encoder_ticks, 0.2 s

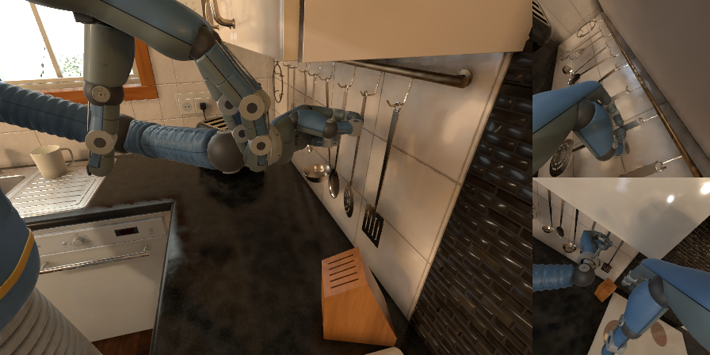R joints 152 40 45 113 -83 -57 63, 650 -239 480, 0 0 -100, 100 0 0, 154, tips 26 -17 196, 37 167 199, 7 168 200, -22 168 194. L joints 68 -5 117 55 -29 72 -5, 1031 -37 424, 95 -31 1, -31 -95 10, 0, tips 29 -55 177, 33 -89 178, 11 -72 101, -18 -68 90. Torso joints 428. Camera 694 -569 611, 18 86 -48, 97 -22 -2
3775,2503,2557,3336,1109,1401,2770,154,26,-17,196,37,167,199,7,168,200,-22,168,194,2823,1993,3376,2678,1721,2864,1991,0,29,-55,177,33,-89,178,11,-72,101,-18,-68,90,428

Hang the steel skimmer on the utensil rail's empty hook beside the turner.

3776,2503,2558,3335,1110,1400,2769,154,26,-17,196,37,167,199,7,168,200,-22,168,194,2826,1985,3383,2655,1721,2852,1992,0,31,-62,174,34,-84,176,11,-72,102,-18,-68,90,428
